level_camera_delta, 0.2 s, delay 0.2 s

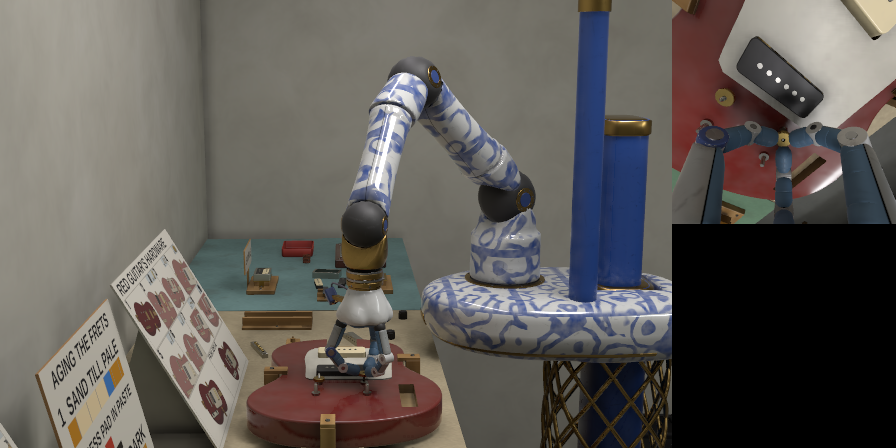R 43 534 1491, 0 100 0, 99 0 13, 13, tips 0 -15 132, 12 8 132, -12 7 132. Base. Camera 600, 0 19 98, 100 1 0

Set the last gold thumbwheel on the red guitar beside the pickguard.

R500508500500500500487t500502498i498498498m502497498 B500500500
